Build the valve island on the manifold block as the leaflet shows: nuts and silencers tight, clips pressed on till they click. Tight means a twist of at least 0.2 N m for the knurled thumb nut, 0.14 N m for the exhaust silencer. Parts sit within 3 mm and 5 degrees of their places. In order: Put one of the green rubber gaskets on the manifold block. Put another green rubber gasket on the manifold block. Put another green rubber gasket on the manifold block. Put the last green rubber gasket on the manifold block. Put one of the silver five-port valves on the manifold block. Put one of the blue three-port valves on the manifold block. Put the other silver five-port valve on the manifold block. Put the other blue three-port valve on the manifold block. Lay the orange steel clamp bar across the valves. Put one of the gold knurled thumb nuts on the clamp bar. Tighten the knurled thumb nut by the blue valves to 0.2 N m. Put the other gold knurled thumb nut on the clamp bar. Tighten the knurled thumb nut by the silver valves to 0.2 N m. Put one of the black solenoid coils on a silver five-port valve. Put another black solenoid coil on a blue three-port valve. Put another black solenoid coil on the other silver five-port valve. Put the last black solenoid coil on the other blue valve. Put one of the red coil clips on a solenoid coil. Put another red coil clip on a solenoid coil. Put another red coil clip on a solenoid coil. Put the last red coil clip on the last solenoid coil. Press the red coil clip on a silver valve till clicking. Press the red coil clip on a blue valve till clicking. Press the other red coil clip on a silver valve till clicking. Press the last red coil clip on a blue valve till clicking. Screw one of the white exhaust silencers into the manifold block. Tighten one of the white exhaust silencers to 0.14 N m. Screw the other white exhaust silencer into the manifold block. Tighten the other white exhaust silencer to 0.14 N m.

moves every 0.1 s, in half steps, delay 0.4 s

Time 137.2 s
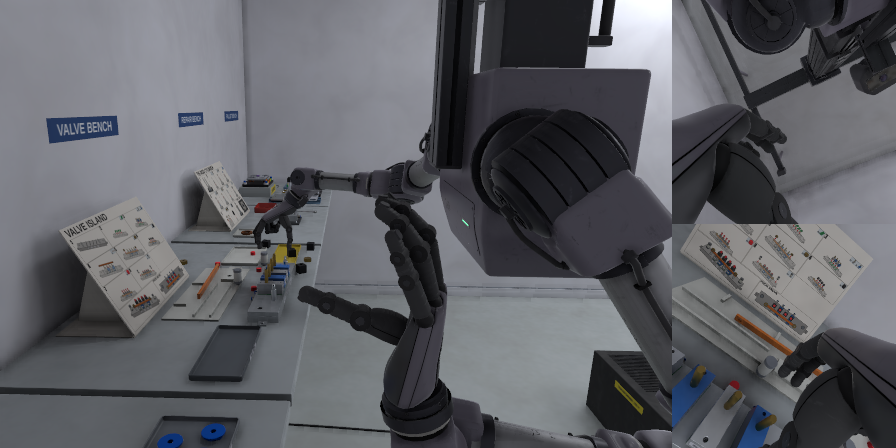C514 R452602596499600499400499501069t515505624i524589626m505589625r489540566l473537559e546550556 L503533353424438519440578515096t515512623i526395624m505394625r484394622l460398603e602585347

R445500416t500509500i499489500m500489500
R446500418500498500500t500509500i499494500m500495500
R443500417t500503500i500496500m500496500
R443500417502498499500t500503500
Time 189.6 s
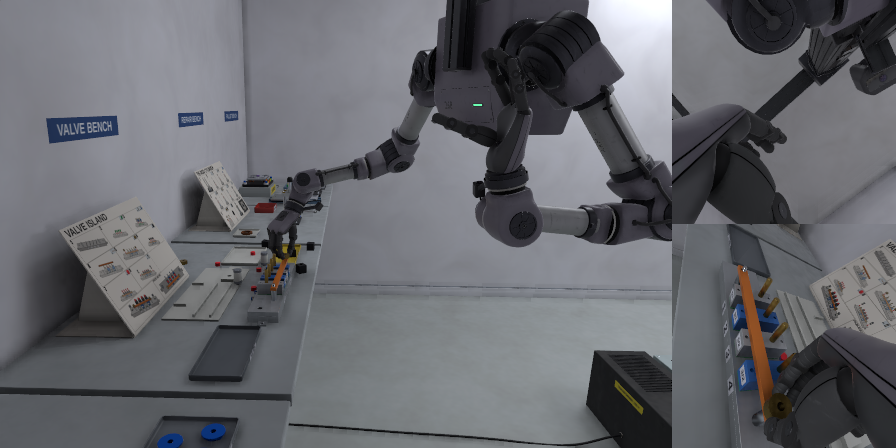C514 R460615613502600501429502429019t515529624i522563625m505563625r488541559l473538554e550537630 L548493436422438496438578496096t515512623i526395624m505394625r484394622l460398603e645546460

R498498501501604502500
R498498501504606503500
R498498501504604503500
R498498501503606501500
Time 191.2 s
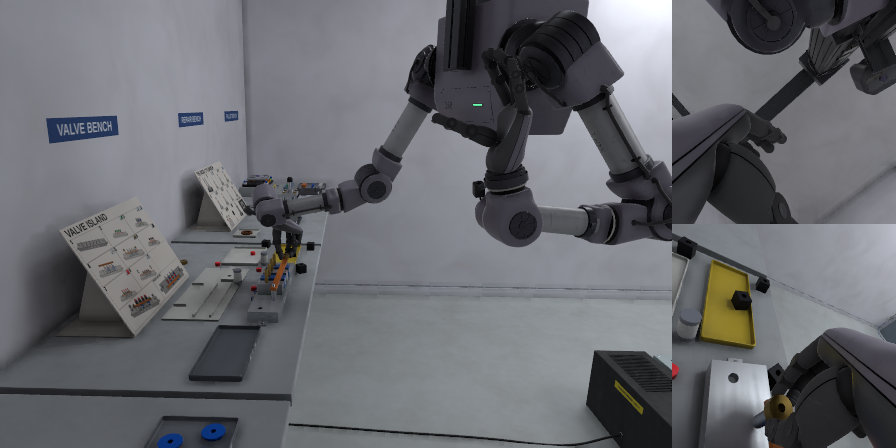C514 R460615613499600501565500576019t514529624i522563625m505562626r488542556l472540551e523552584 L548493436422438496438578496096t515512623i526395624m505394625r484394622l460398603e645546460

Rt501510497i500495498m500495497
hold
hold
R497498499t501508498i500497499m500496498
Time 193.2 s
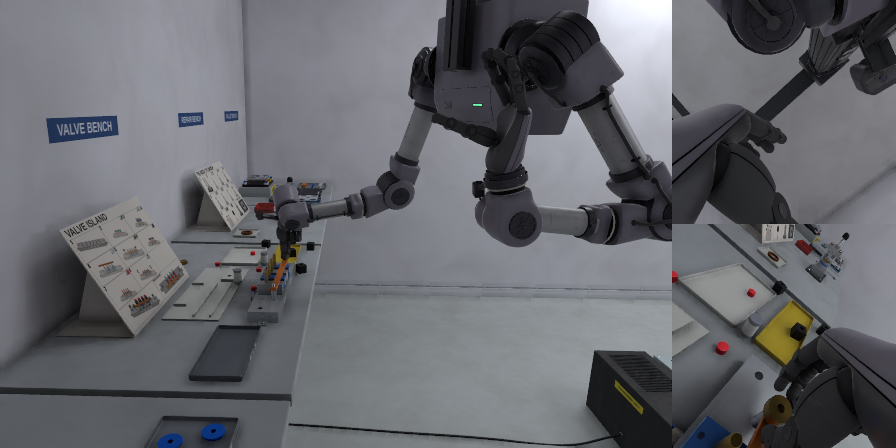C514 R460615613501600501485500599035t515522624i523572625m505572625r489540565l473538558e543558588 L548493436422438496438578496096t515512623i526395624m505394625r484394622l460398603e645546460

R500500500496394502500
R500500500497396499500
R499498503497402499500
R497498504496404500500
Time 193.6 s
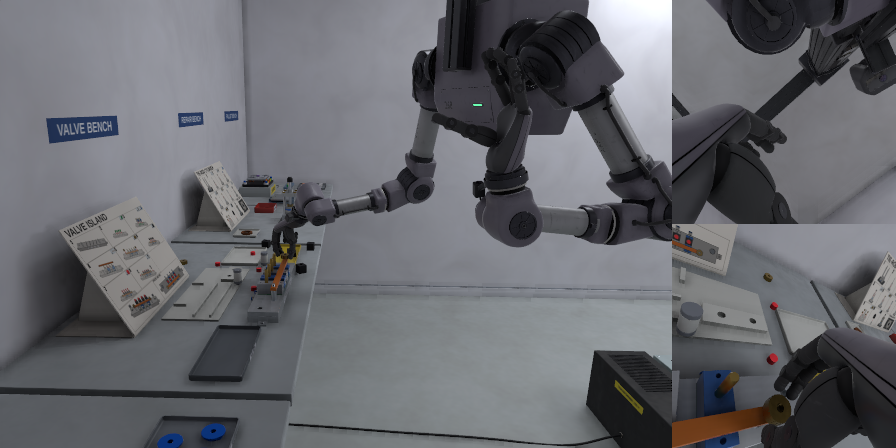C514 R460615613501600502419500558035t515522624i523572625m505572625r489540566l473538560e559556603 L548493436422438496438578496096t515512623i526395624m505394625r484394622l460398603e645546460

R499500503497408499500
R498498501497414499500
R498498501496414497500
R497498504496412497500
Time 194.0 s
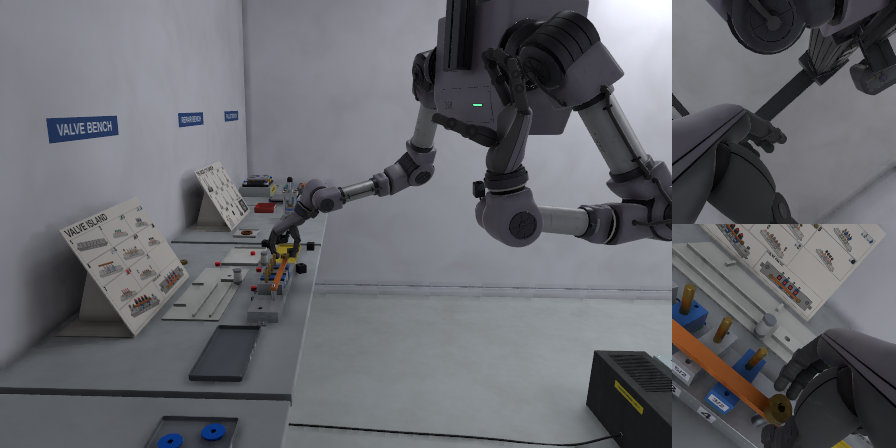C514 R460615613501600502401501484035t515522624i523572625m505572625r489540566l473538560e562546621 L548493436422438496438578496096t515512623i526395624m505394625r484394622l460398603e645546460

R496496502496404497500
R499498498496400497500i500498500
R505500497499398498500
R500498500499394498500i500499500
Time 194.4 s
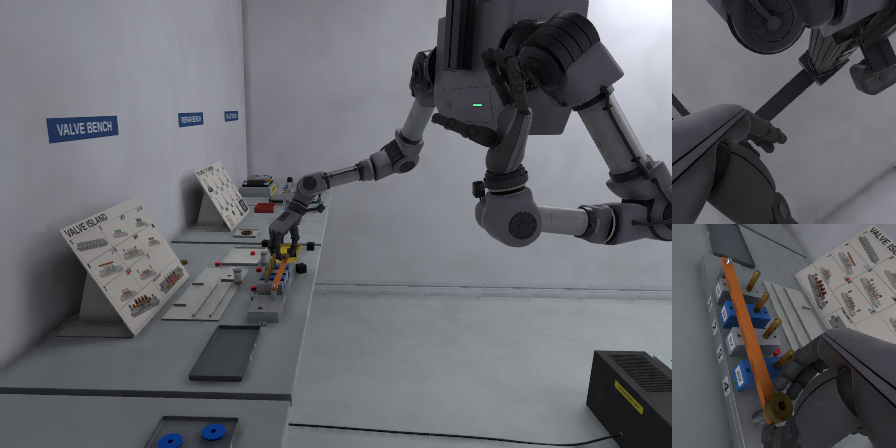C514 R460615613500600503433502426035t515522624i523572626m505572625r489540566l473538560e552538630 L548493437422438496438578496096t515512623i526395624m505394625r484394622l460398603e645546460

R497500499500394496500
R498500496500396496500
R500498496503394496500
R501496497503398496500
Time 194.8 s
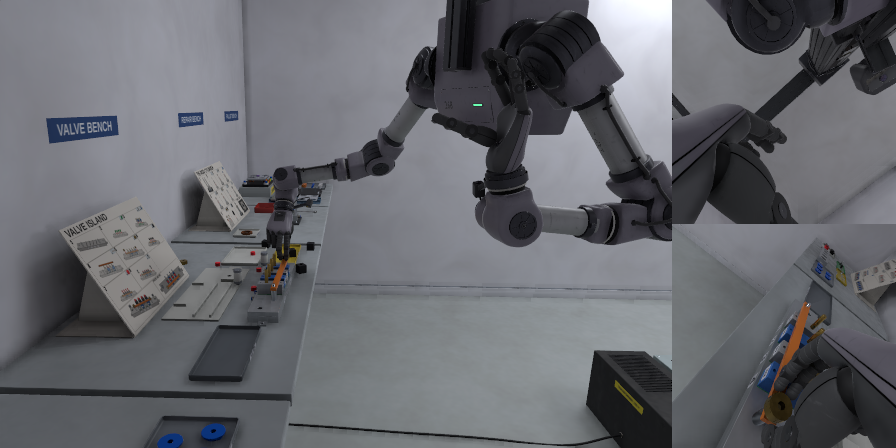C514 R460615613499600502503502400035t515522624i523572626m505572625r489540566l473538560e533539622 L548493436422438496438578497096t515512623i526395624m505394625r484394622l460398603e645546460

R501496497503414496500
R500498500504440498500
R503500501504468498500
hold
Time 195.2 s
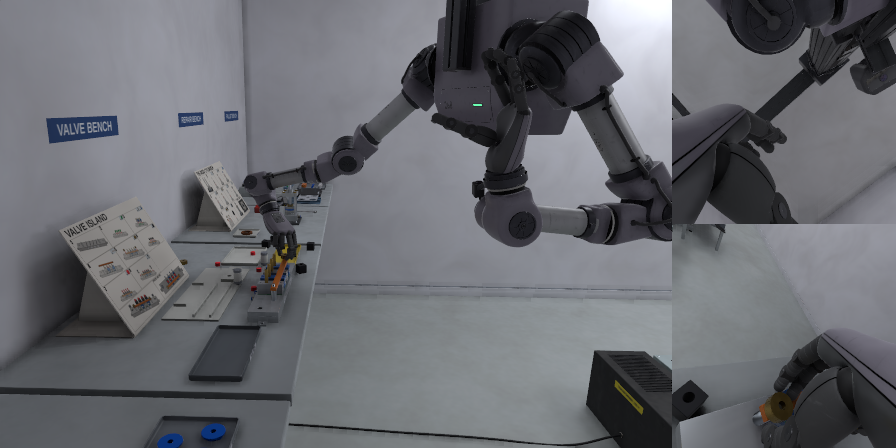C514 R460615613499600500573501432034t515522624i523571626m505572625r489540566l473538560e509535602 L548493436422438496438578497096t515512623i526395624m505394625r484394622l460398603e645546460

hold
hold
Rt500501500i500497500m500498500
Rt500504500i499494500m500495500
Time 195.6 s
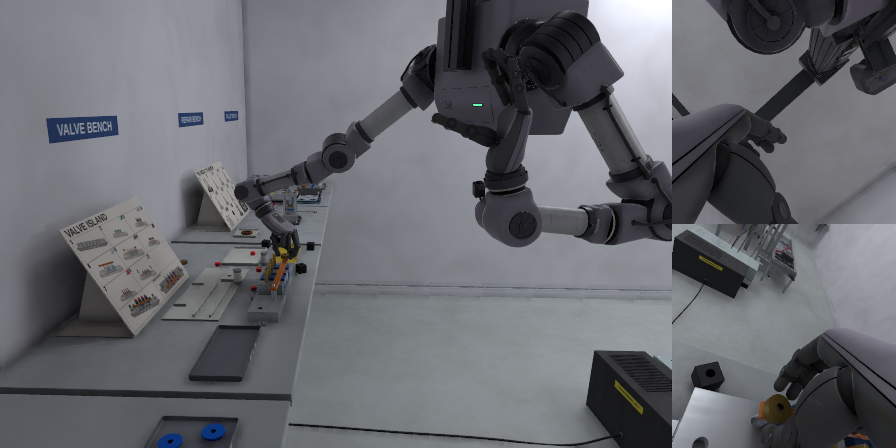C514 R460615613500600500593500464034t515522624i523571626m505572625r489540566l473538560e501532591 L548493436422438496438578496096t515512623i526395624m505394625r484394622l460398603e645546460

Rm500495500
Rt500504501i499494500m500495500
R498502501500504500500t500503501i499494500m500495500
R498502501500510500500t500504500i499494500m500495500
R497500499500532500500t500501500i500499500m500494500
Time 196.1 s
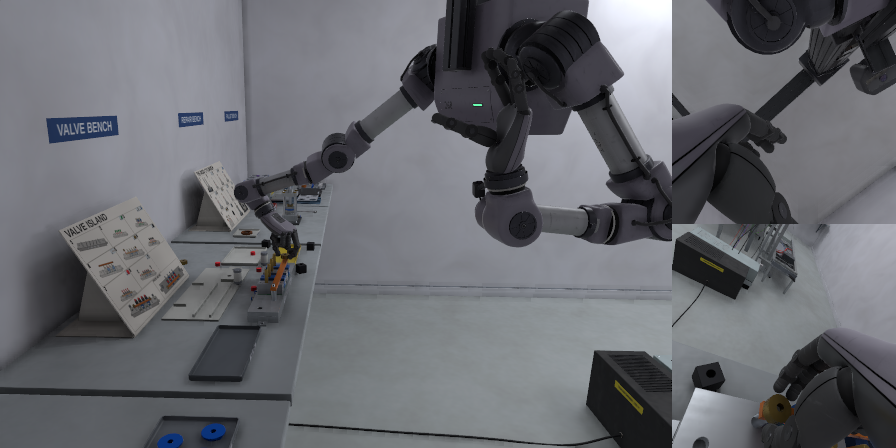C514 R460615613500600501593500464031t515524624i522569626m505570626r489540566l473538560e501532591 L548493436422438496438578496096t515512623i526395624m505394625r484394622l460398603e645546460

R500500500501558502500t500504499i500495499m500498499
R498500501501580502500t501511498i499493498m500496498r500500498l500500498
R499502503499596503500t501516495i499489496m500493496r500500497
R497500504499606503500t502517495l500500497
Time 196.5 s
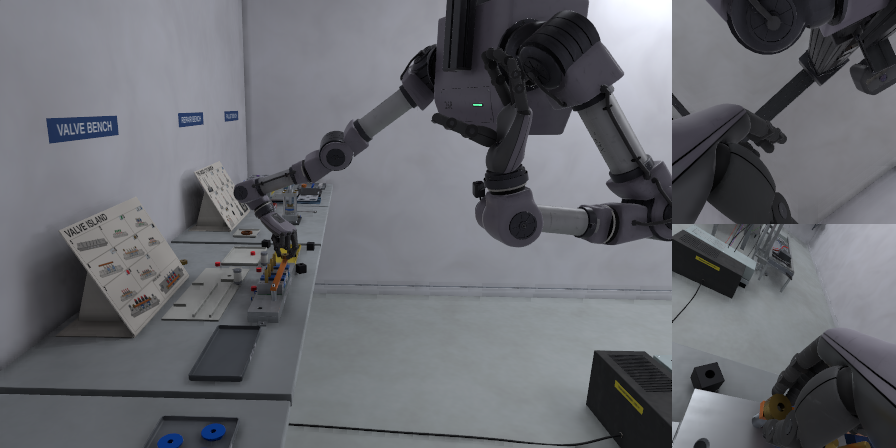C514 R460615613500600501592500460022t515527625i522564626m505564626r489540566l473538560e500531591 L548493436422438496438578496096t515512623i526395624m505394625r484394622l460398603e645546460

R499500503499608503500i499488496m500493497r500500497
R501498502497608504500r500500497l500500498
R498498501497606504500l500500498
R491498500499608503500t504514496i499489497r500500497l500500498
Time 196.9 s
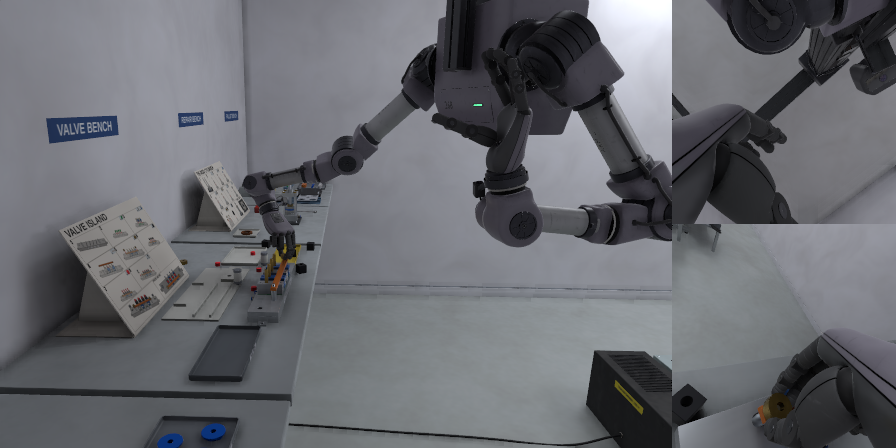C514 R460615613500600502556501417019t515530625i522564626m505563625r489540564l473538558e511536604 L548493436422438496438578496096t515512623i526395624m505394625r484394622l460398603e645546460

R486498503500608504500t505514496i499492498l500500498
R488498507502600504500t503514495r500501497l500501498
R493498508502594504500t498515496m500493498l500501498
R493498508503588505500
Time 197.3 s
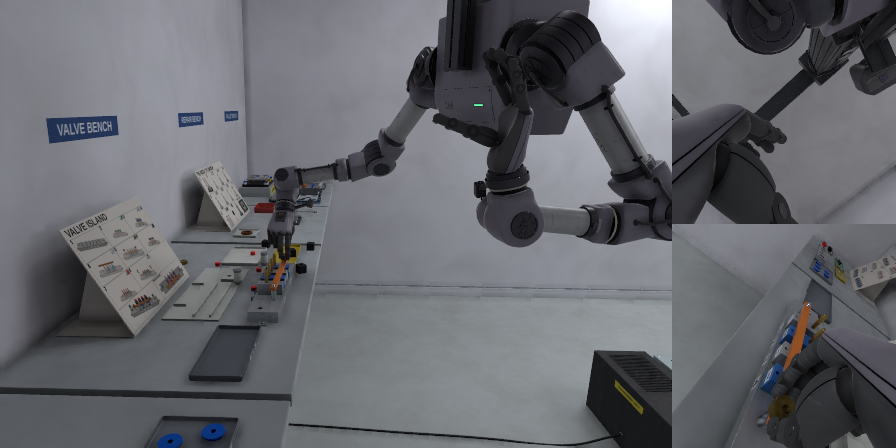C514 R462615613502600501480502402018t513531624i522561625m505565625r489540561l473538556e536539624 L549493436422438496438579496096t515512623i526395624m505394625r484394622l460398603e645546460

R495498507503586505500t496514495i499492497r500501498l500501498
R495498507504590503500
R496498509504598503500
R497498511504604503500
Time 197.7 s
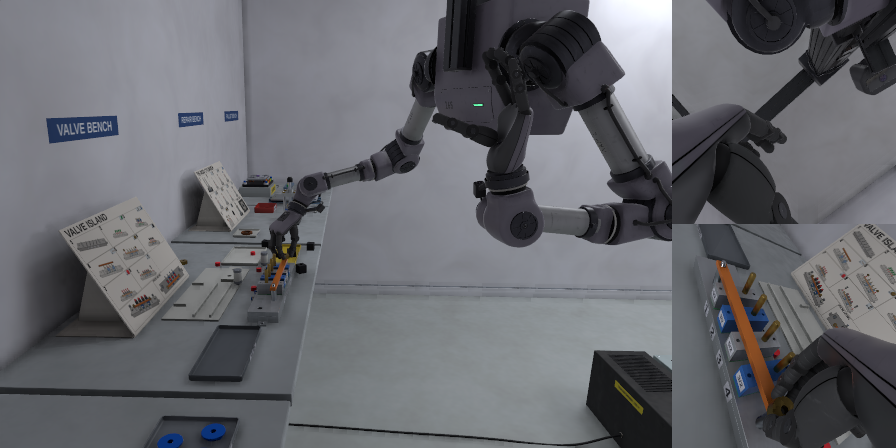C514 R461615612502600500418502442016t517531624i522560625m505564625r488541558l473538553e554538630 L548493436422438496438578496096t515512623i526395624m505394625r484394622l460398603e645546460

R499498510504604500500
R501498511504606500500
R503496510504606500500
R505498509504606498500
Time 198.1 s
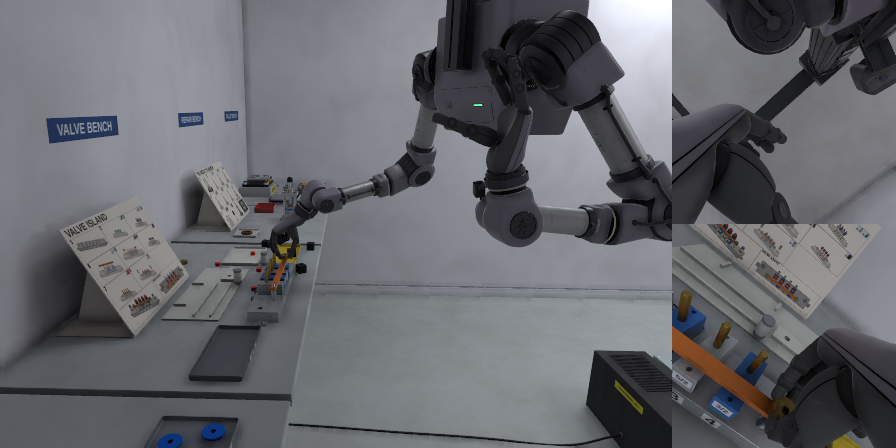C514 R460615611501600499400501508017t515530624i522560625m505564626r488542556l472539551e563548619 L548493436422438496438578496096t515512623i526395624m505394625r484394622l460398603e645546460

R507498508504608498500t498514496m500491496r500501500l500501500
R507498505504608498500
R509498504503608496500
R508498502503606496500
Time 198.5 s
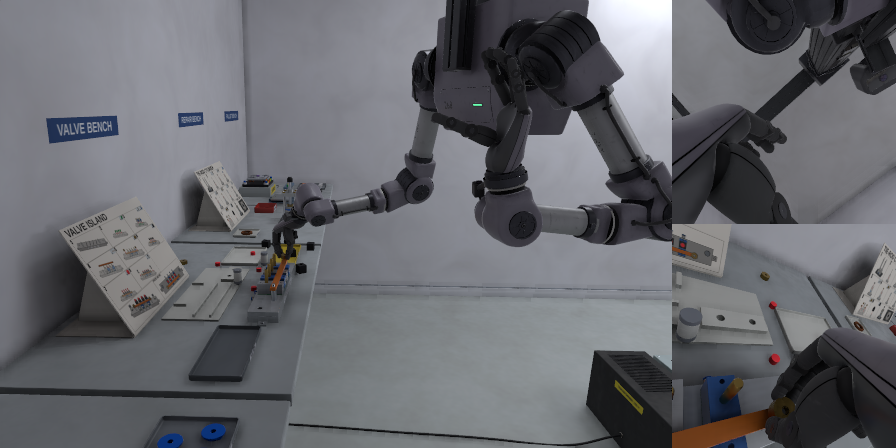C514 R459615612499600499435501576017t514530624i522560625m505564626r488542556l472539551e557557600 L548493436422438496438578496096t515512623i526395624m505394625r484394622l460398603e645546460

R509498500503606496500
R508498498501606497500
R507498496498606496500
R508496493498600496500
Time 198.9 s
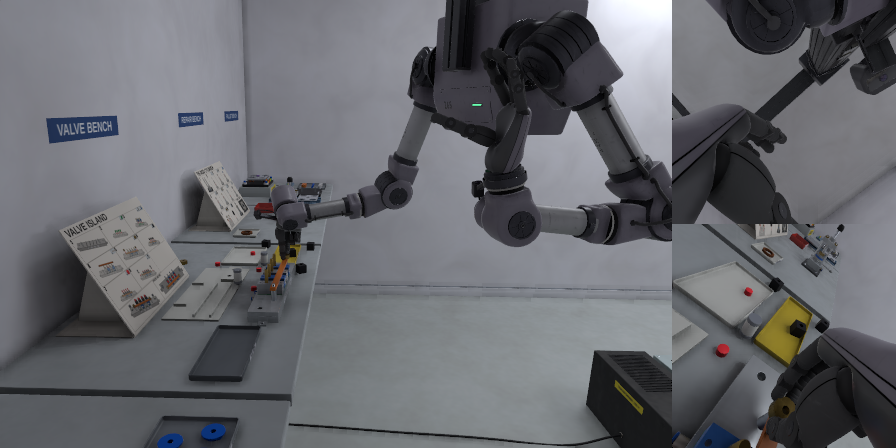C514 R458615613498600499510501599017t514530624i522560625m505564626r488543556l472540551e539557587 L548493436422438496438578497096t515512623i526395624m505394625r484394622l460398603e645546460

R507496492499580498500
R504496491499556498500
R501496490496530497500
hold
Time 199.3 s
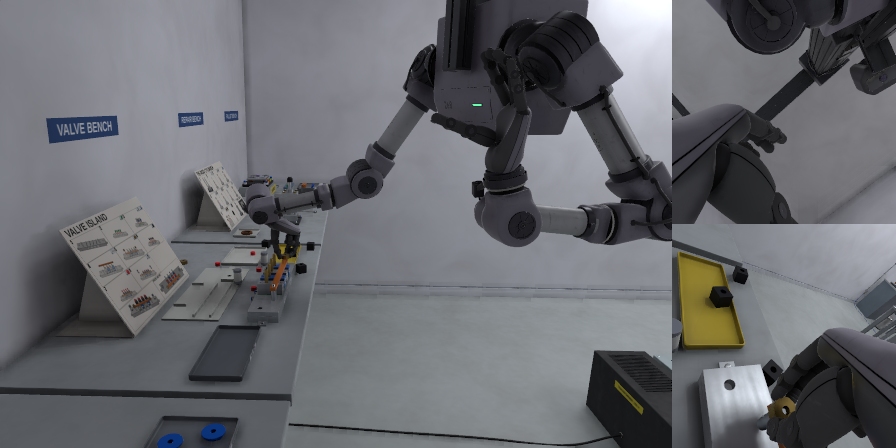C514 R459615614499600501579500562017t513530624i522559625m505565625r488543556l472540551e518548584 L548493437422438496438578497096t515512623i526395624m505394625r484394622l460398603e645546460

hold
Rt499513496i500495498m500492497
Rt499506498i500498499m500496498
R501498490500496500500t500499500i500501500m500501500
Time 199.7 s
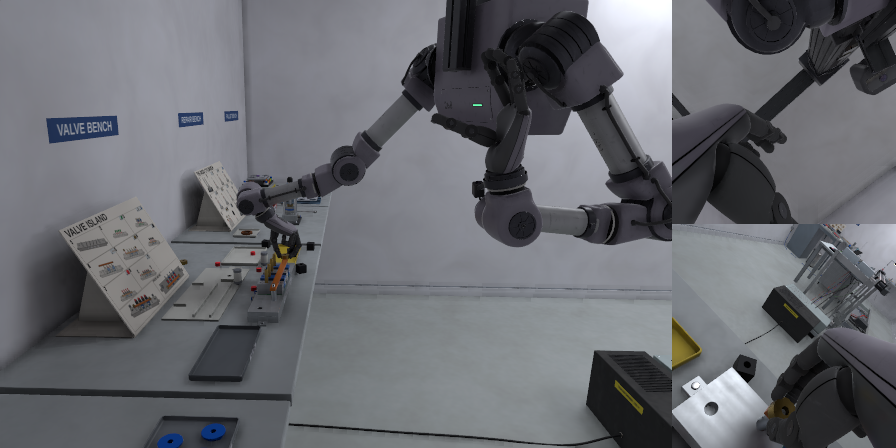C514 R460615614500600501598500522017t513530624i522559625m505564625r488543556l472540551e508540585 L548493437422438496438578497096t515512623i526395624m505394625r484394622l460398603e645546460

R501498490500490500500
R500500491499468498500t500499500m500501500
R499500494499442498500i500499500m500501500
R500502496498418501500t500498500i500500499m500502500
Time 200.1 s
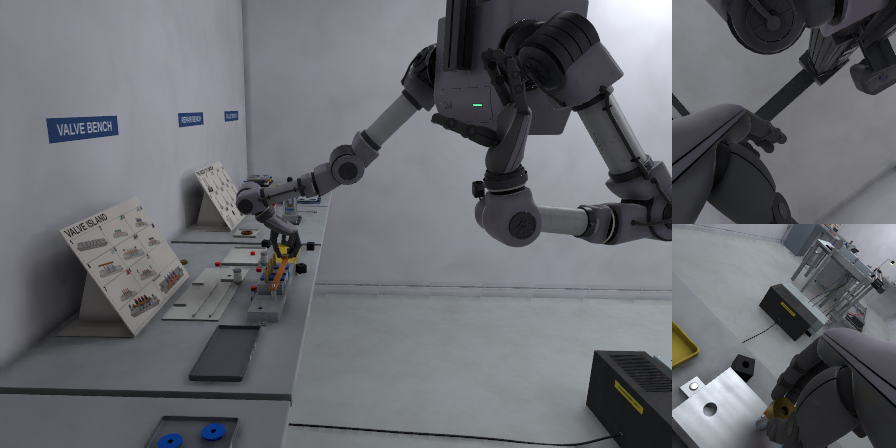C514 R460615614500600501598500521018t513529624i522560625m505565626r488543556l472540551e507540586 L548493437422438496438578497096t515512623i526395624m505394625r484394622l460398603e645546460

R501502497498402501500t500495500i500504499m500505500r500499502l500499501
R502500499500394500500t501494500i501508499m500505500r500499505l500499504
R500500500502392499500t501496500i501508500r500497506l501498505
R502500499502392499500i500505500r500498506l501498506
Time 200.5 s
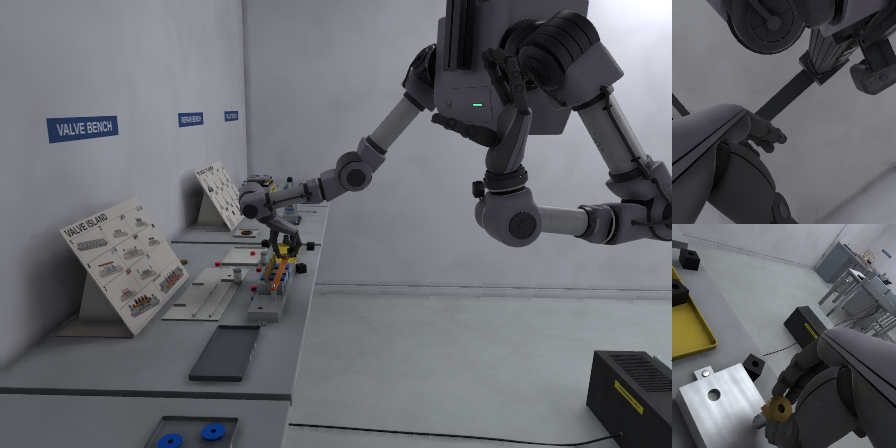C514 R460615613500600501586499550023t513527624i522564626m505566626r488543556l472540551e512545584 L548493436422438496438578496096t515512623i526395624m505394625r484394622l460398603e645546460

R502500499500394500500t501500500i500501500r500499505l500499504
R501500502501394502500i500499500r500500504l500500503
R502498504501396502500
R501498502500392500500l500500501
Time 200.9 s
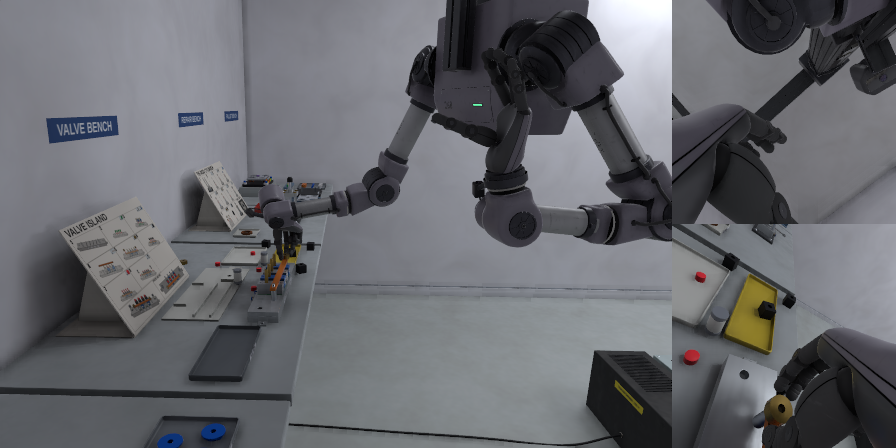C514 R460615613501600500525500597035t514522624i523572625m505571626r489540561l473538555e532555585 L548493436422438496438578496096t515512623i526395624m505394625r484394622l460398603e645546460

R500498500500394500500
R500498500498394501500
R503500501498394501500
R501498502498394501500
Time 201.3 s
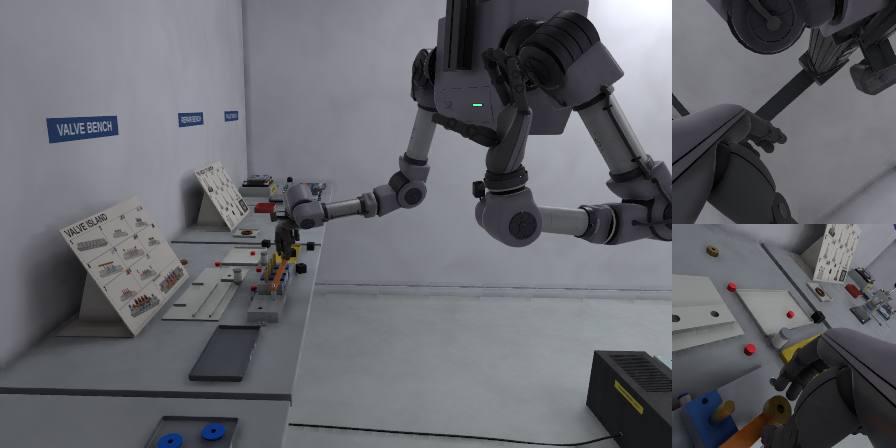C514 R460615613501600501448500585035t515522624i523572625m505571626r489540566l473538559e552559595 L548493436422438496438578496096t515512623i526395624m505394625r484394622l460398603e645546460

R500498500498396501500
R500498500498404501500
R501498502497410499500
R501498502499410498500
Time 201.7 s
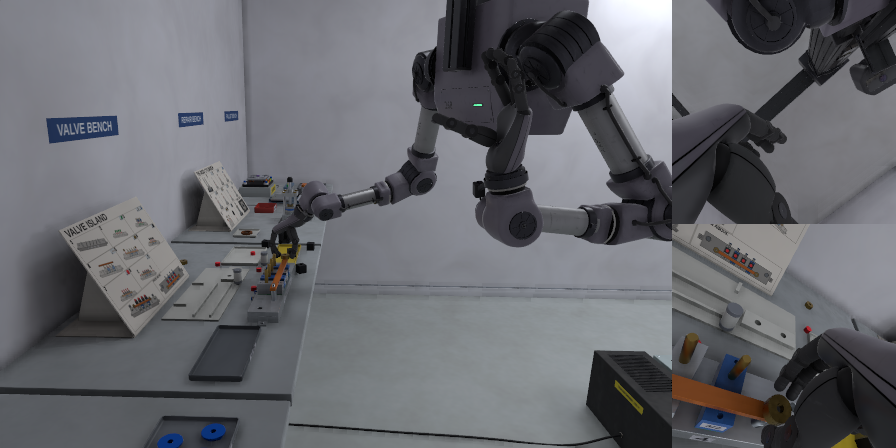C514 R460615613501600501403501523034t515522624i523572625m505571626r489540566l473538559e563552613 L548493436422438496438578496096t515512623i526395624m505394625r484394622l460398603e645546460

R498496501499412498500
R500498500497410499500
R500498500497404499500
R500498500497396499500
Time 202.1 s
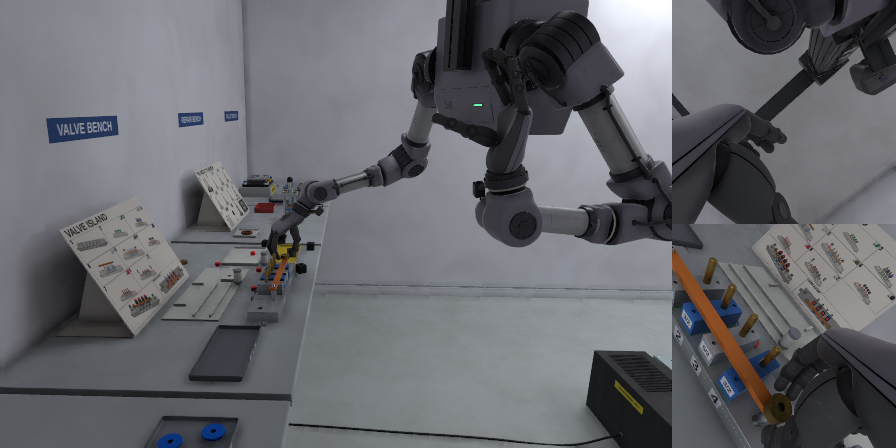C514 R460615613501600502412502453034t515522624i523572625m505571626r489540566l473538559e558541628 L548493436422438496438578496096t515512623i526395624m505394625r484394622l460398603e645546460

R501498497499396498500
R499498498501396497500
R499500498501394497500
R499500498501392497500
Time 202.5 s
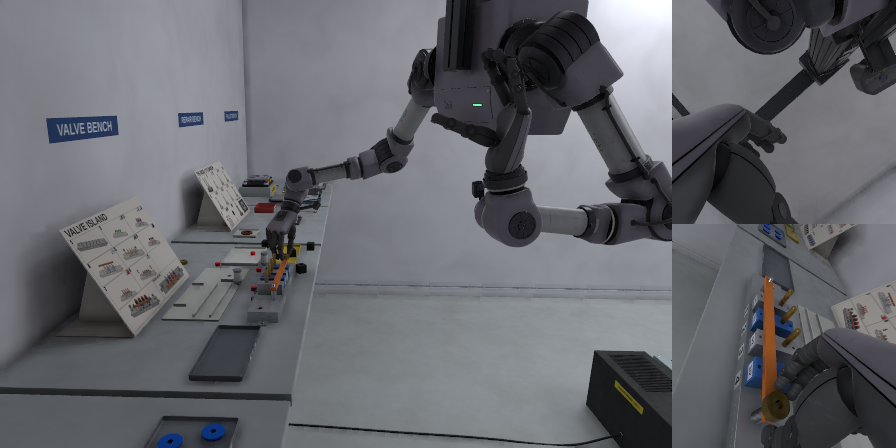C514 R460615613500600502464502407035t515522624i523572625m505571626r489540566l473538559e543538628 L548493437422438496438578497096t515512623i526395624m505394625r484394622l460398603e645546460

R501498497503392496500
R503498496503398496500
R503498496503416496500
R502498499504440495500
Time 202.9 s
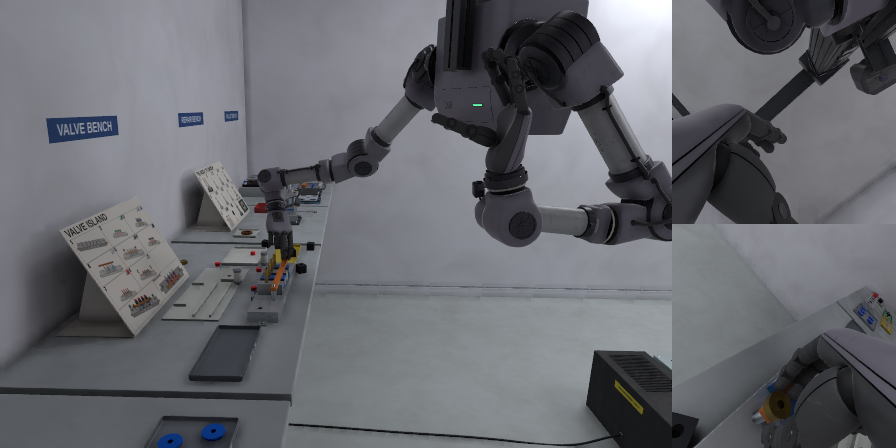C514 R459615613498600500541501409034t515522624i523572625m505571625r489540566l473538559e520538612 L548493436422438496438578497096t515512623i526395624m505394625r484394622l460398603e645546460

R501500502504466498500
hold
hold
R500500500502498499500
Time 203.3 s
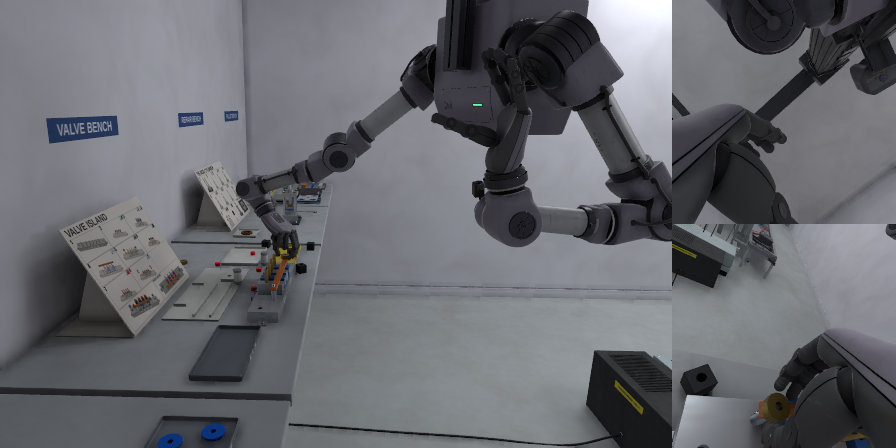C514 R460615613499600499589500455034t515522624i523572625m505571626r489540566l473538559e502532594 L548493436422438496438578496096t515512623i526395624m505394625r484394622l460398603e645546460

hold
hold
Rt500502500i500499500m500497500
R501500502500502500500t500505500i500496500m500494500
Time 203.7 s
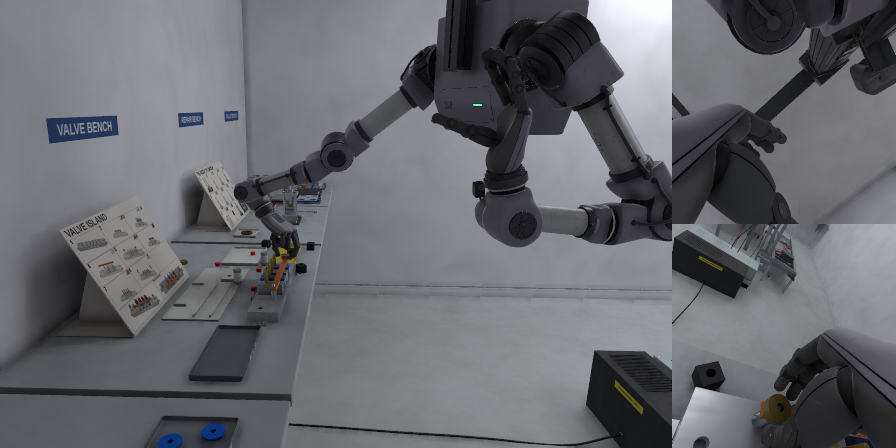C514 R460615613500600500593500464034t515522624i523572625m505571626r489540566l473538559e500532591 L548493436422438496438578496096t515512623i526395624m505394625r484394622l460398603e645546460

hold
Rt500504500i500496500m500494499
R500500500500502500500t500504500i500496500m500494499
R500500500500510500500i500496500m500495500
R500500500500532500500t500499500i500496500m500501500
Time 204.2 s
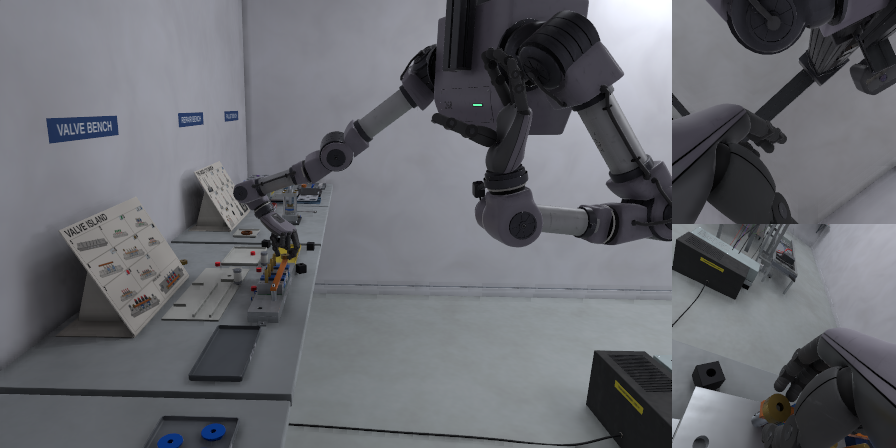C514 R460615613500600500593500464031t515524624i523570625m505569626r489540566l473538559e500531591 L548493436422438496438578496096t515512623i526395624m505394625r484394622l460398603e645546460

R498500501501558502500i500496500m500501500
R499500503501584502500t500504499i500499500m500496499
R498500501499598503500t501511498i500496499m500492498r500500498l500500498
R498500501499606503500t501516496i500494498m500490497r500500497
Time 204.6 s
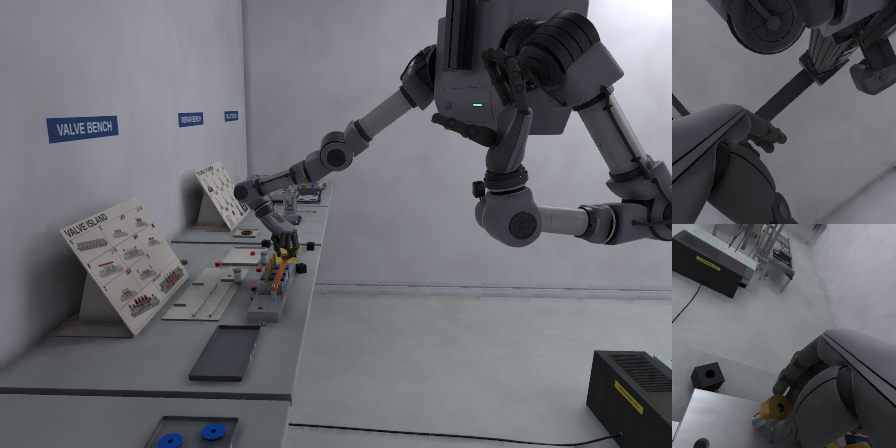C514 R460615613500600500592500461022t515528624i522565625m505564626r489540566l473538559e500531591 L548493436422438496438578496096t515512623i526395624m505394625r484394622l460398603e645546460

R499500503499606503500i499492498m500490496l500500497
R498500501497606504500r500500497
R498498501497608504500r500500497l500500498
R498498501499608503500l500500498
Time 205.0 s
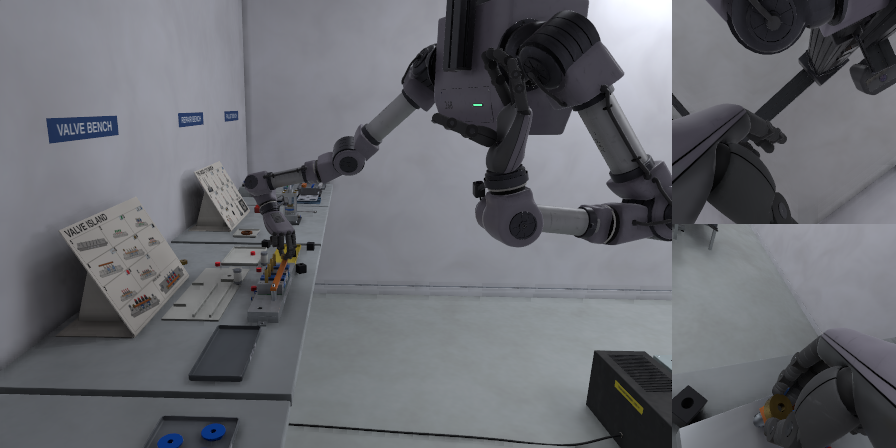C514 R460615613500600502555501416020t515530624i522565626m505565626r489540565l473538559e512537604 L548493436422438496438578496096t515512623i526395624m505394625r484394622l460398603e645546460

R498500501499606503500r500500497l500500498
R499500503499598503500
R499500503500588504500t501514496r500501497l500501498
R498498501500586504500
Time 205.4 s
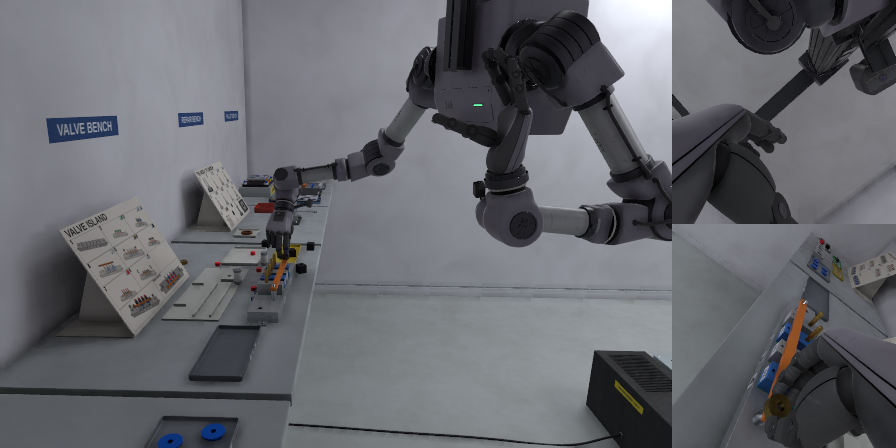C514 R460615613501600502478502402019t515531624i522564625m505564626r489540561l473538556e536539624 L548493436422438496438578496096t515512623i526395624m505394625r484394622l460398603e645546460

R498498501500586504500
R496498502502586504500r500501499l500501498
R498498501501592502500
R498498501501602502500
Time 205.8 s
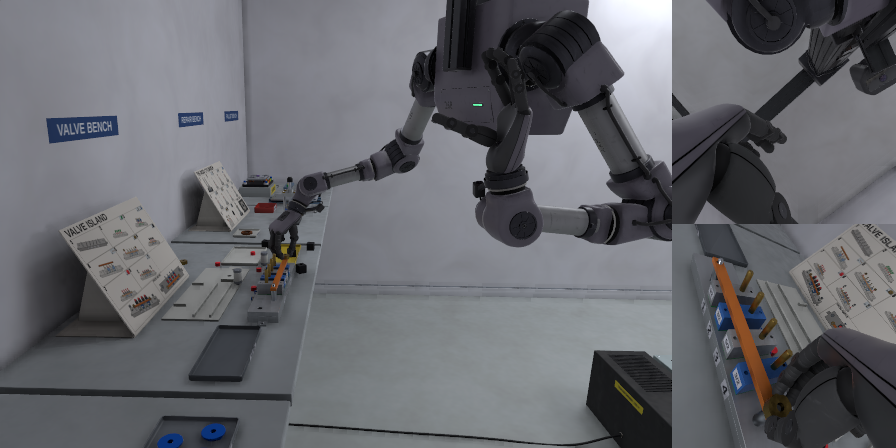C514 R460615613502600501418502443019t515530624i522564625m505563626r489540558l473538554e554538630 L548493436422438496438578496096t515512623i526395624m505394625r484394622l460398603e645546460

R496498502503606501500r500501499l500501499
R497498504503606501500
R499498503503608501500
R499498503503606501500
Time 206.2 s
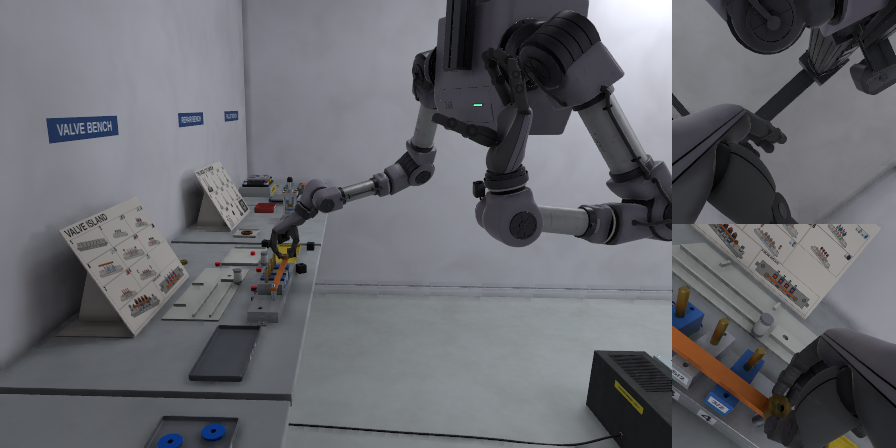C514 R460615613501600500400501507019t515530624i522564625m505563626r488542557l472539551e563547620 L548493436422438496438578496096t515512623i526395624m505394625r484394622l460398603e645546460

R499498503502608499500
R499498503502604499500
R499498503503586496500
R501498502503564496500
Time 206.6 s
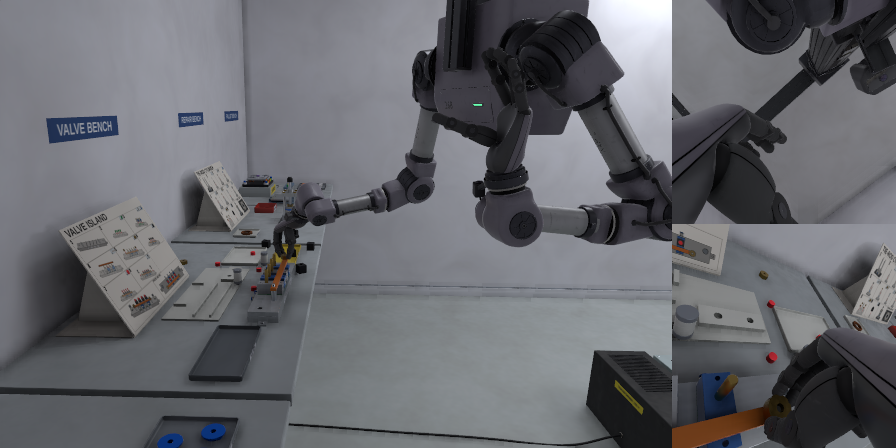C514 R460615613500600499435500576019t515530624i522564625m505563626r488543556l472540551e558557601 L548493436422438496438578496096t515512623i526395624m505394625r484394622l460398603e645546460

R501498502502536499500
hold
hold
hold
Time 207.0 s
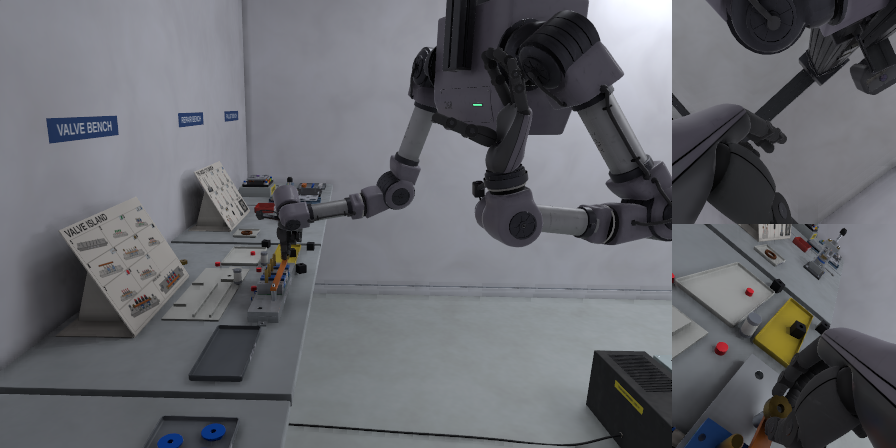C514 R460615613499600500504500600019t514530624i522563625m505563626r488543556l472540551e541558588 L548493436422438496438578496096t515512623i526395624m505394625r484394622l460398603e645546460

Rt502508498i500497499m500496499
Rt500499500i500499500m500499500
Ri500501500m500501500
R501498502499494498500i500501500
R500500500499470498500t500500499i500501500m500502500
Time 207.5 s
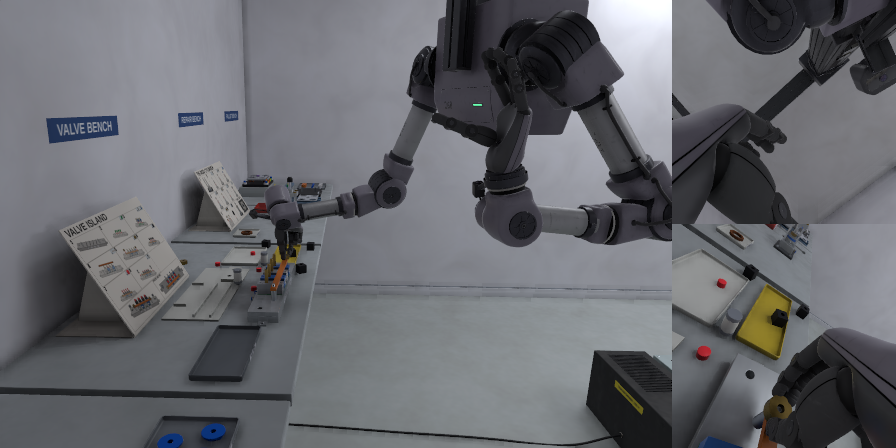C514 R460615613500600501520499598020t513529624i522564625m505563626r488543556l472540551e536557586 L548493436422438496438578496096t515512623i526395624m505394625r484394622l460398603e645546460

R500500500500444500500i500501500m500502500
R503500501500422500500t500496500i500505500m500505500
R501500502500406500500t501493500i501506499m500506499r500498505l500499504
R501500502500400500500i501505500r500499505
R500500500498400501500t501498500r500500506l500499504
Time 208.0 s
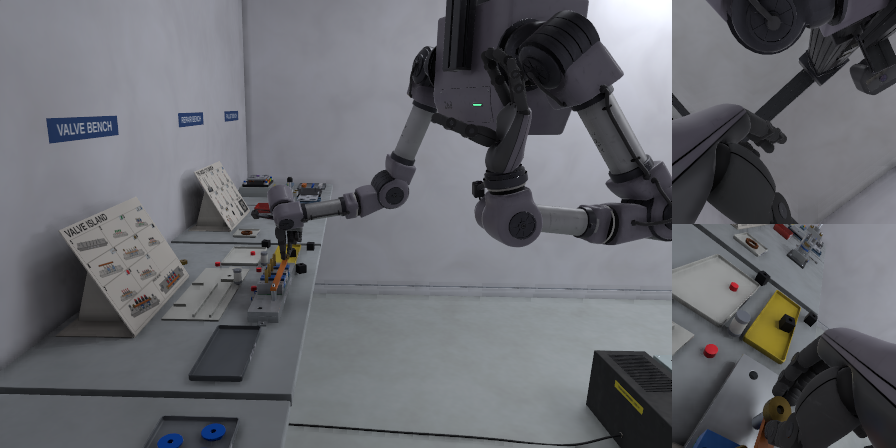C514 R460615613500600501505499600023t513527624i522565626m505565626r488543556l472540551e539557587 L548493436422438496438578496096t515512623i526395624m505394625r484394622l460398603e645546460

R500500500498398501500r500499506l500499504
R500500500498398501500l500499504
R502498499498398501500l500499504
R500498500497402499500r500500501
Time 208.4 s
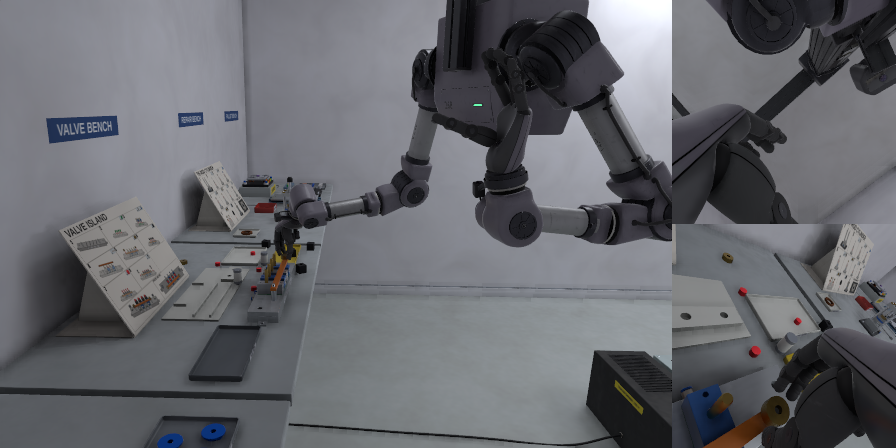C514 R460615613501600501440500580035t514521624i523571625m505571625r488541560l472539554e554558597 L548493436422438496438578496096t515512623i526395624m505394625r484394622l460398603e645546460

R500498500497406499500r500500501
R498498501496410502500
R500498500498424501500
R498498501497438499500
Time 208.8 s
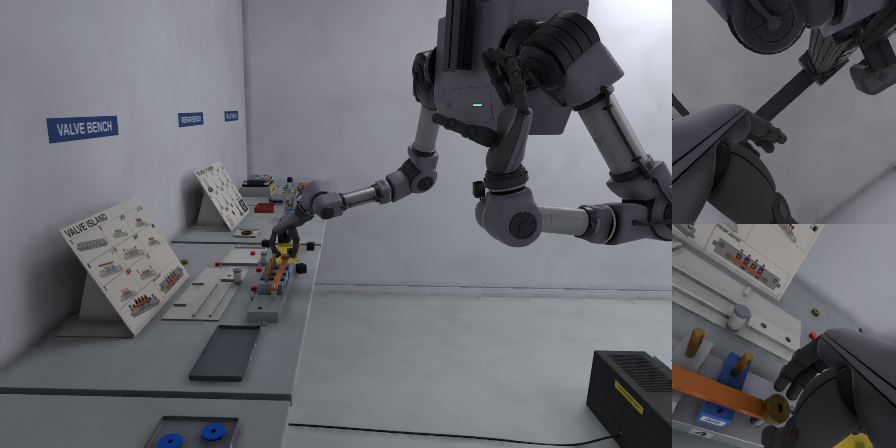C514 R460615613501600502401501516035t514522624i523571626m505571625r489540565l473538559e563551615 L548493436422438496438578496096t515512623i526395624m505394625r484394622l460398603e645546460

R499500498497458499500
R497500499
hold
R500502500
